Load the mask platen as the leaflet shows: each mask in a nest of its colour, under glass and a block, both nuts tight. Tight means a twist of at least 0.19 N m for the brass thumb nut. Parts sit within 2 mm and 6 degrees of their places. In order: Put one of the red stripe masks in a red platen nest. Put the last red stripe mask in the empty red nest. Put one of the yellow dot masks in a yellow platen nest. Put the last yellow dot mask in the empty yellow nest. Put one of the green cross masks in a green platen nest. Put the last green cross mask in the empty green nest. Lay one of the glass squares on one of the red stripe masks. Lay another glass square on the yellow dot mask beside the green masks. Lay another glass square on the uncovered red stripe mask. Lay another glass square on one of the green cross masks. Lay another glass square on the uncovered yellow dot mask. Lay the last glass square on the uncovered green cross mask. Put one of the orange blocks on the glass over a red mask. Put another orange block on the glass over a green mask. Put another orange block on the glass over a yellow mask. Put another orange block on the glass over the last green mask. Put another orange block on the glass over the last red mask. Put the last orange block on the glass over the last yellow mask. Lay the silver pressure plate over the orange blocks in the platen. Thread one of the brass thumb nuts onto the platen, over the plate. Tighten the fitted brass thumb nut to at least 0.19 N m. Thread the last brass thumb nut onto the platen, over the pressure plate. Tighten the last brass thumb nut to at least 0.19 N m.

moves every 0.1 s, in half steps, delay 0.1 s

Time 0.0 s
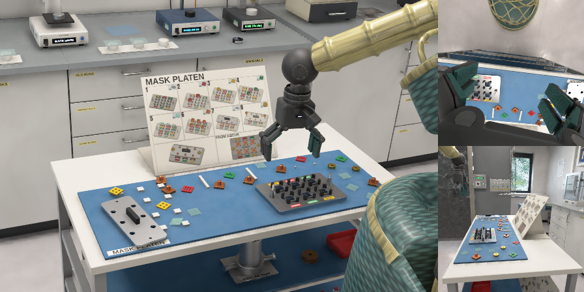C527 R554683593501600500403500476112e661574571

hold
B500500506
B500500520
R498500500 B500500537
R496500498 B500500551
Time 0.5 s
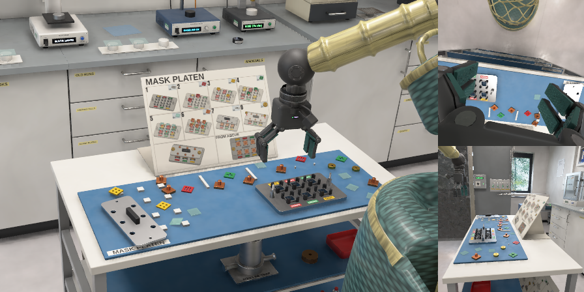C527 R550683590500600500404500473112e658574572

R496500498 B500500559
R498500498 B500500559
B500500551
B500500537
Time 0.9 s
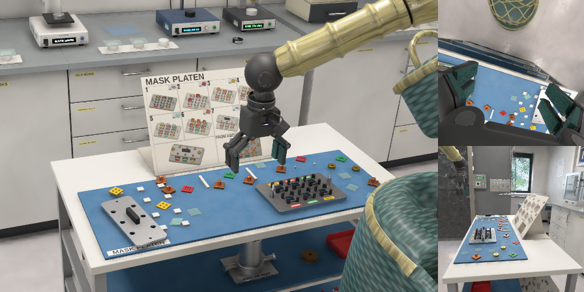C527 R530684577501600500410501457112e641574578

B500500519
hold
R504500502
R502500502
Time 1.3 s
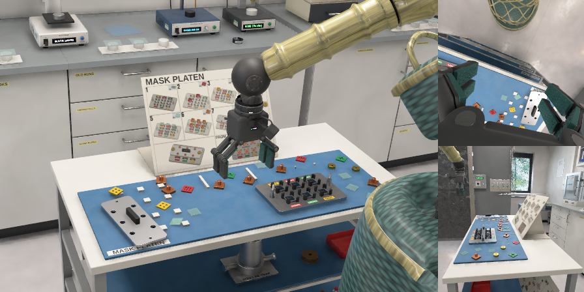C527 R525683573501600500412501452112e634573580

hold
hold
hold
R507504518500496500460
R517510537498490498460
